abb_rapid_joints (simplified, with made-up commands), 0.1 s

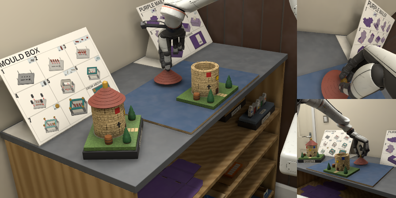R joints 6 22 93 -55 57 62, 699 -165 84, 0 1 -100, 50 -87 0, 8, tips 21 49 177, 34 77 178, 9 80 178, -14 57 93, -30 55 85. Torso joints 430. Base. Camera 31 1316 708, 41 -80 -43, -90 -43 -6
MoveAbsJ [6.4,21.7,93.3,-55.1,56.6,61.9], v10, fine, tool0;
g_MoveTo 8.5;
Set_thumb [21.3,48.7,176.7];
Set_index [34.0,76.9,178.3];
Set_middle [8.5,80.1,177.9];
Set_ring [-13.8,56.7,93.5];
Set_little [-30.4,55.4,84.7];
Set_torso [429.8];
Set_base [0.0,0.0,0.0];

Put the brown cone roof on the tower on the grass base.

g_MoveTo 0.0;
Set_thumb [22.3,59.7,173.7];
Set_index [32.9,72.9,176.3];
Set_middle [8.5,79.1,175.9];
Set_ring [-13.8,57.8,90.5];
Set_little [-29.4,56.4,81.7];
